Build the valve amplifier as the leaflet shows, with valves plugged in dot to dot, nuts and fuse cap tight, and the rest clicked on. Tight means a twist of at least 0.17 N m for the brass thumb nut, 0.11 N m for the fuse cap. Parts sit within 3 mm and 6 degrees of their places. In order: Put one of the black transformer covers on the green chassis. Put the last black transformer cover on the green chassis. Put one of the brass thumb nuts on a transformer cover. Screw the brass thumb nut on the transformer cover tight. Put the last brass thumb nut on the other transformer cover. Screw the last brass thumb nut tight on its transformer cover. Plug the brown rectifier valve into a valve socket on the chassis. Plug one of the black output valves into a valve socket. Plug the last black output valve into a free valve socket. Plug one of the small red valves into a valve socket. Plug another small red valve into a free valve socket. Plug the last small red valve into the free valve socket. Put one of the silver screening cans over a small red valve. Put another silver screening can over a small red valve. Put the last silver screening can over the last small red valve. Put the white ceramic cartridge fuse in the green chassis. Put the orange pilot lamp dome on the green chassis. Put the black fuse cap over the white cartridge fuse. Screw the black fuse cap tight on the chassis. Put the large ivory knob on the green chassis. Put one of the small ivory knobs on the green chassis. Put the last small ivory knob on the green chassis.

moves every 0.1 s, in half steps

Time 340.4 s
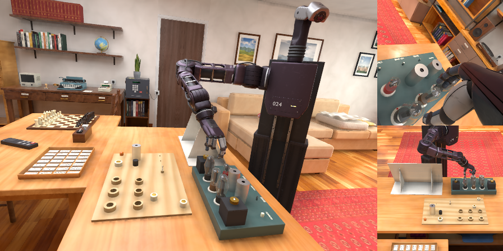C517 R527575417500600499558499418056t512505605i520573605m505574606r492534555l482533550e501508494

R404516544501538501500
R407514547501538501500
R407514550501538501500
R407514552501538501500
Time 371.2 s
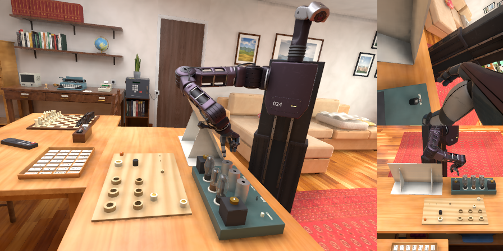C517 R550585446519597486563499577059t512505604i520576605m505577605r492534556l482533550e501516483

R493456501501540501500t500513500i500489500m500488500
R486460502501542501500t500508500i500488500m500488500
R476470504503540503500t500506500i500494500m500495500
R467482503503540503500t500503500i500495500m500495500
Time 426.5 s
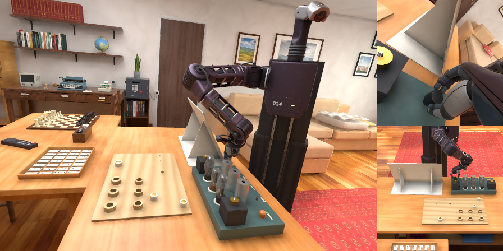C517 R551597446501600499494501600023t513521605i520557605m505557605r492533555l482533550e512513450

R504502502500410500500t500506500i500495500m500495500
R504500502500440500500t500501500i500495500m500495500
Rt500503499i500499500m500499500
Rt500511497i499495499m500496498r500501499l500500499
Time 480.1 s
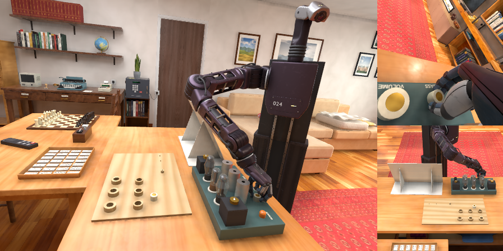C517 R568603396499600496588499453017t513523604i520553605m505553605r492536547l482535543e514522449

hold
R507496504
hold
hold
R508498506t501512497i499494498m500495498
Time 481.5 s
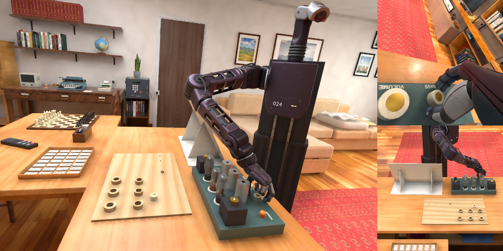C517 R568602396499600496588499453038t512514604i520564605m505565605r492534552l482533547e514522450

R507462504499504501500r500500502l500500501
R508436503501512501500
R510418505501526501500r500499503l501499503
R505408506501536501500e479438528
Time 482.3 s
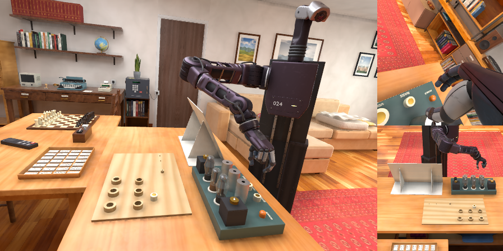C517 R563574397497600497565499424038t513514604i520565605m505565605r492533556l482532550e507505460

R416492522503540500500
R410508519501540499500
R410516516501540499500
R409518514501540501500e488508558
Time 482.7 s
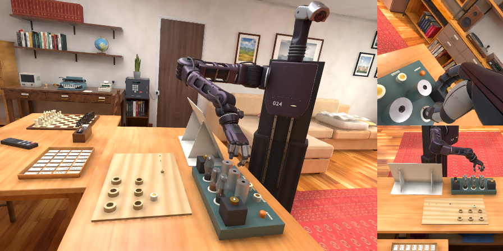C517 R544573400498600498541499409038t513514604i520565605m505565605r492533556l482532550e503507475

R409518512501540501500e492504549
R409518509500540500500e495506541
R409516506500540500500
R408518504500540500500
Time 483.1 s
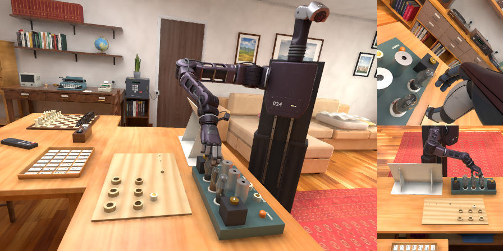C517 R527576401498600499518500402038t513514604i520565605m505565605r492533556l482532550e501508484

R408516502501540501500
R411516499500540500500
R410516495500542500500
R410516492500540500500
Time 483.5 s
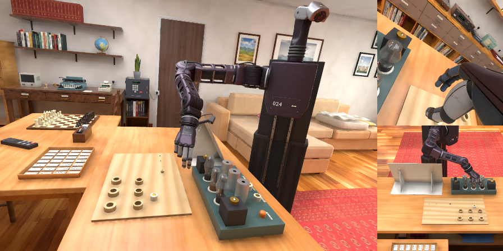C517 R507579401499600500490500401038t513514604i520565605m505565605r492533556l482532550e501510487

R413518492500540500500
R417528491500540500500e504510466
R427544489500540500500
R444560490501540501500
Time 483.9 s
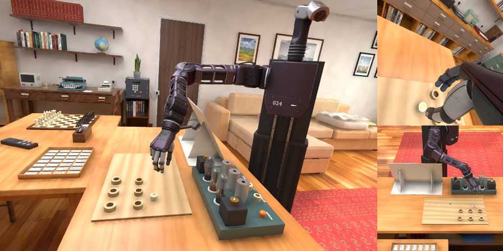C517 R486585399500600501459501409038t513514604i520565605m505565605r492533556l482532550e501512482

R470574495501536501500
R490574498500532500500
R503562503499522501500
R508546503499514501500
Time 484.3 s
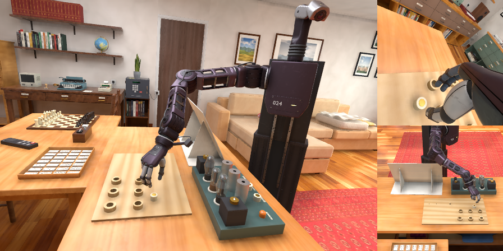C517 R480598398500600501440501420038t513514604i520565605m505565605r492533556l482532550e503520476

R508534503
R508522503
hold
hold
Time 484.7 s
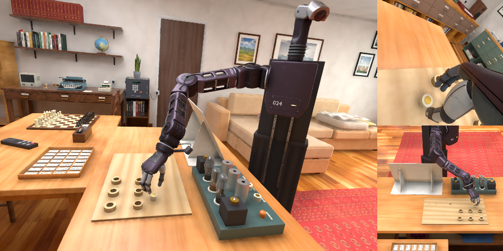C517 R480603398500600500438500422038t513514604i520565605m505565605r492533556l482532550e504523474

hold
R510516505501492499500
R511530503500484500500
R511536503500486500500
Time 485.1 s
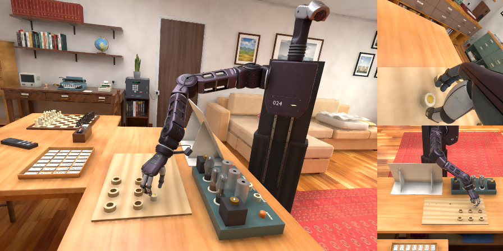C517 R481606397500600500442500418038t513514604i520565605m505565605r492533556l482532550e504524474

R510530505t500505500i500495500m500495500
R511524506
R511518506t500505500i500495500m500495500
R508512506t500504500i500495500m500495500
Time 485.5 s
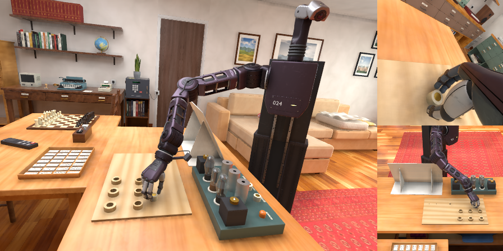C517 R481611397500600500444500417029t513519604i520560605m505560605r492533556l482532550e505527472

R508506506t500504500i500495500m500495500
Rt500504500i500495500m500495500
Rt500504500i500495500m500495500
Rt500499500i500495500m500495500
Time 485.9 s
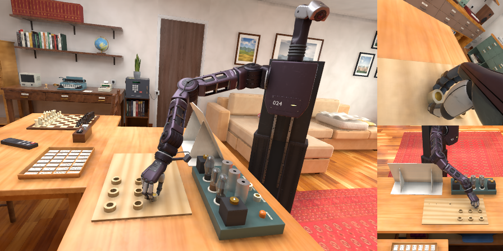C517 R481611397500600500444500417020t513522605i520554606m505555606r492533556l482532550e506528472

Rt500503499i499498499m500498499
Rt501511498i499497499m500497498r500500498l500501498
Rt502517495i499496498m500496497l500500498
Ri499494498m499494497r500500497l501500498
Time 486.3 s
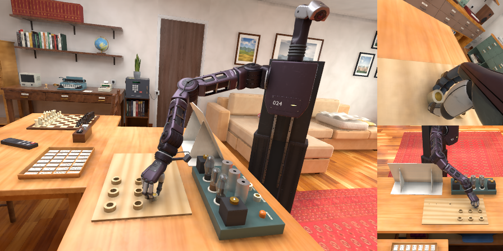C517 R481611397500600500444500417018t513523604i520553605m506554605r492534554l482533549e506528472

Rt501509497i499496498m499495498l501500498
Rt500508498i499495499r500500498
R511496506r500500498l500500498
R511490506r500500498l500500498e499490484
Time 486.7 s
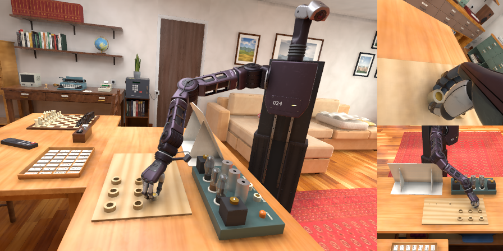C517 R481611397500600500444500417018t513523604i520553605m505554605r492533552l483533547e506528472

R510480505
R508472506r500500498l500500498
R508462506501498499500
R511452506501494499500
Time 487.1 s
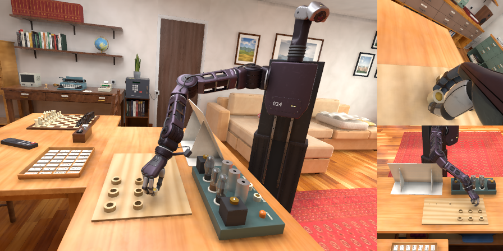C517 R481605397500600500445500417018t512523604i520553605m505554605r492533549l482533544e504523474

R513444505500484500500r500501498l500501499
R515444505500472500500
R521446508501462501500
R529450508501458499500
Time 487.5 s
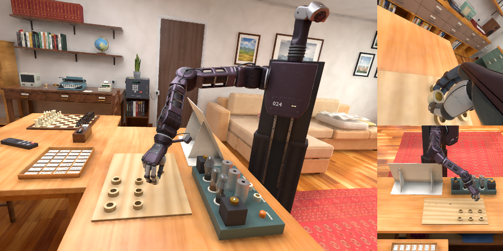C517 R482594398500600500460500408018t512523604i520553605m505554605r492534548l482534543e502516478

R538454508501458499500r499501499l500501500
R546462508500458500500t501511497
R555468511500458500500t501512497i499494498m500494498
R559476513500458500500t501514497r500501500
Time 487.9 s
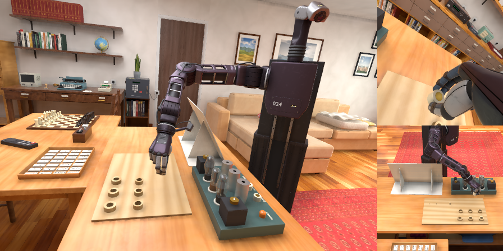C517 R489586399500600500488500401018t512523604i520553605m505554605r491535547l482535543e501511482

R560480514500460500500
R562484516501460501500t501514496i499493498m500492497
R559486516501460501500
R559488516500458500500
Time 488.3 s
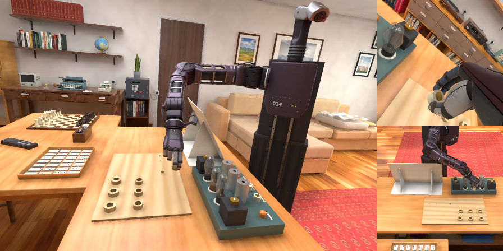C517 R498583401500600500512500401017t512524604i520553605m505554605r492536547l482535543e501511486

R559488516500458500500e500510497
R558488517500458500500e500504494
R558486517501458501500e500506492
R558486517500458500500t501513497m500493498
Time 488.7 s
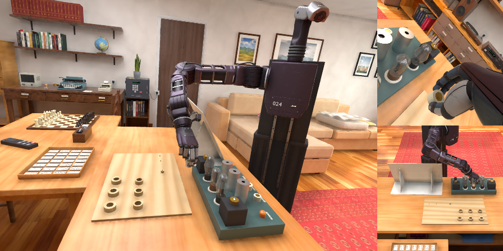C517 R510580404500600499544500410017t512524604i520553605m505554605r492536547l482535543e501511487

R556486519500460500500t501514496
R555488520500460500500m500492497
R555488520501460501500t501510498i500495499m500495498l500500499
R557488520503458500500
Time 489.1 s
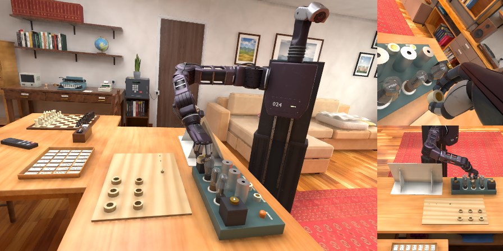C517 R520577407500600499568499426018t512523604i520553605m505554606r492536547l482535543e501512487

R556488521503458500500t501510497
R555488523500458500500
R553488524500460500500e500496486
R555488523500460500500e502496482
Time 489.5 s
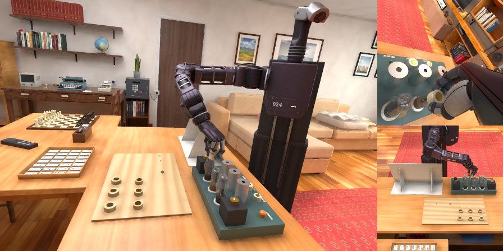C517 R530575412500600499586500449018t512523604i521553606m505554606r492536547l482535542e501512485

R555486523501458501500
R553488524500458500500
R552488526501460499500
R550488527501460499500
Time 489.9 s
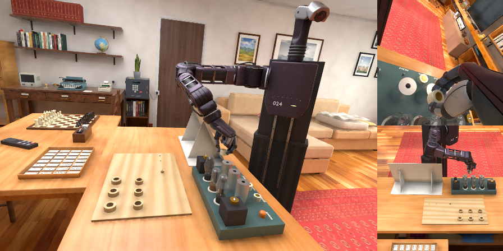C517 R540572416500600499597500475018t512523604i521553606m505554606r492536547l482535542e501511482

R552488528501458501500
R552488528501458501500
R552490528500460500500
R552492528500460500500e503496477
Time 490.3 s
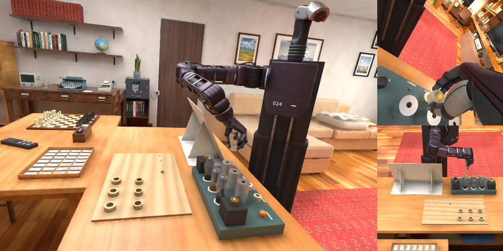C517 R548569421500600499600500501018t512523604i521553606m505554606r492536547l482535542e502511477

R550500530500460500500
R549510528501458501500
R542524524501458501500
R531538518500458500500
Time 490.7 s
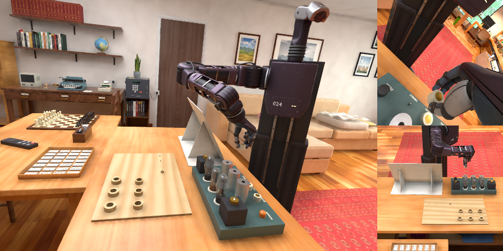C517 R557570427500600499596500529018t512523604i521553606m505554606r492536547l482535542e504511470

R522550512501460499500
R513556507500460500500t502510498i498495498m500494498e514524465
R508556503500460500500e515510461
R506556503500458500500e518496455
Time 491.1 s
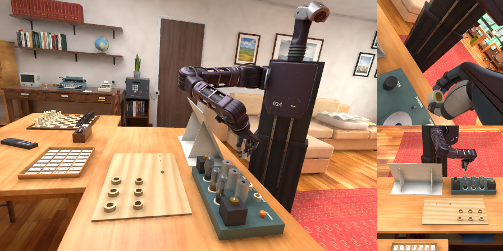C517 R560580429501600500583500555018t512523604i520553605m506554606r492536547l482535542e507515461

R504552502500460500500t502513497e520498457
R504550502499464501500t502514496i499494498m499494497
R503542500499474501500t502515496i499493498m499493497
R503532503500486503500t501511497i500495498m500495498
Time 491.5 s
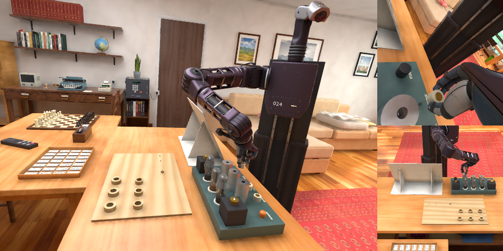C517 R561591429501600500565499576017t513523604i519553605m505553605r492536547l482535542e511517453

R503520503t501510497
R504510502
Ri499495499
hold
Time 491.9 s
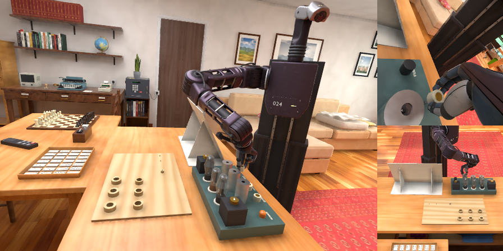C517 R560593429500600500563500577018t513523604i520553605m506553605r492536547l482535542e512518452

hold
R504510502496498498500
R503518503493498498500
R503524503
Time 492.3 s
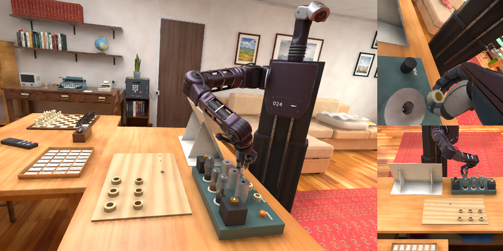C517 R561595429501600498563501578018t513523604i520553605m506553605r492536547l482535542e512519453

R501522501
R503520500
R504514502
R504512502
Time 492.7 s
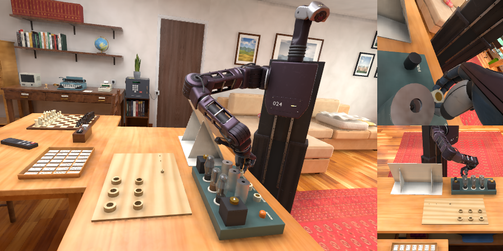C517 R560599429501600497563502578018t513523604i520553605m506553605r492536547l482535542e512522452

R504512502
hold
hold
Rt500511497
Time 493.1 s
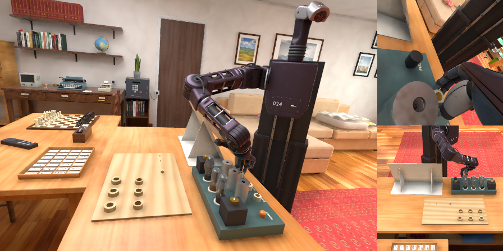C517 R560600429501600497563502578018t513523604i520553605m506553605r492536547l482535542e512523452

hold
hold
R504508502
R504516502
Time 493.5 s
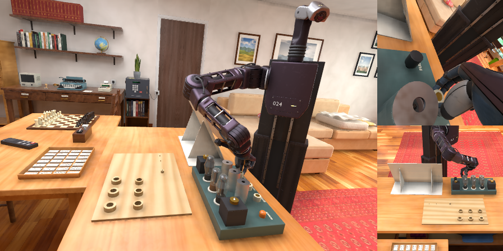C517 R560600429501600497563502578018t513523604i520553605m506554605r492536547l482535542e513523452

R504520502
R503518500e500506503
R503512500e497502506
Rt500512497e497502506
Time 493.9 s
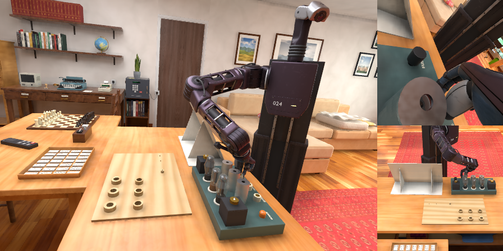C517 R560603429501600497563502578017t513523604i520553605m506553605r492536547l482535542e513524452

R503508500t500514496i499494498m499494498
Rt500515496m499493498
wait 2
R504502499
R504496499
hold
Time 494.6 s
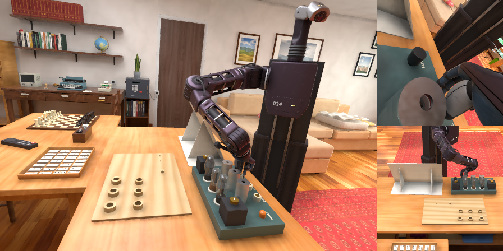C517 R560603429501600497562501578017t513523604i520552605m505553605r492536547l482535542e513524452

R504498502
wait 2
R506500500t500511497i499495499m500494498
R506502500t500504499i500498499m500498499
Rt500499500i500501500m500501500
Rt500497500i500503500m500503500
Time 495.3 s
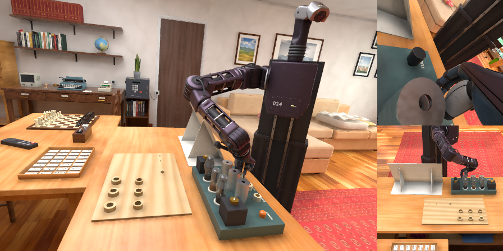C517 R560603429501600497563502578019t513522604i521553605m505554606r492536547l482535542e513524452

Rt500496500i500505500m500505500
Rt499491500i500511500m500510500r500500501l501498502
Rt500494500i500508500r500498505l500498504
Rr500499504l500499503
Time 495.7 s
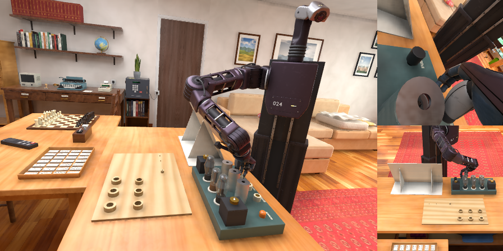C517 R561603429501600497563502578037t513514604i520564605m505564606r492534550l482533545e513524452

Rl500500505
R501496501r500500502
R501490501
R504474502r500500502
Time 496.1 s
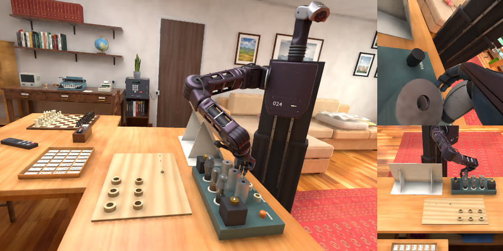C517 R560601429501600497563502578038t513514604i520564605m505565606r492534553l482533549e513523452

R504454502r500500502l501500501
R504440502e484464518
R504436502e484458518
R504436502r500500501e487454515
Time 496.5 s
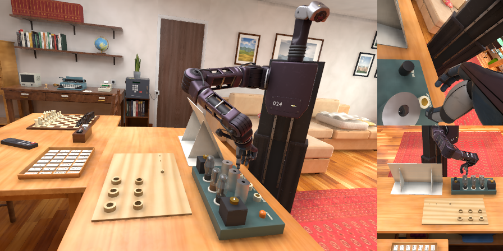C517 R560589429501600496563502578038t513514604i520564605m505565606r492534555l482533550e511517454

R504434502e490444510
R503434500e493446513
R504436502e494444514
R504450502e497454511
